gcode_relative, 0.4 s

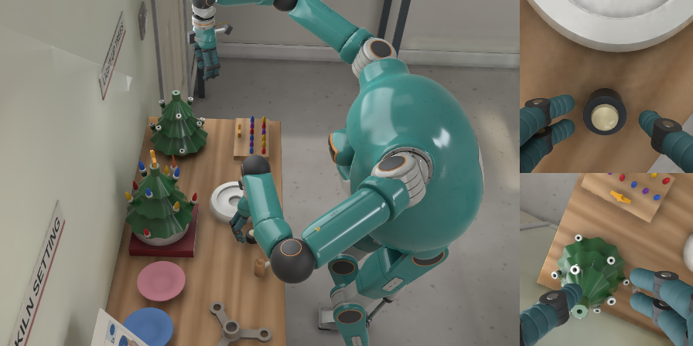R 544 -224 284, 0 -1 -100, -50 87 0, 40, tips 0 -29 145, 12 28 147, -12 28 147. L 388 160 32, -1 0 -100, -91 -42 1, 54, tips 0 36 146, 12 -35 147, -12 -35 147. Base. Camera 402 1207 1282, -2 -71 -70, -100 -2 4

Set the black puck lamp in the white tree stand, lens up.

T1 G91 G1 X0.0 Y0.0 Z0.0 A0.0 B0.0 C0.0 S40.3
T2 G91 G1 X0.3 Y0.1 Z-0.6 A0.0 B0.0 C0.0 S43.9
T2 M100 (thumb) 0.0 -4.2 0.5
T2 M100 (index) 0.0 4.9 0.0
T2 M100 (middle) 0.0 4.9 0.0
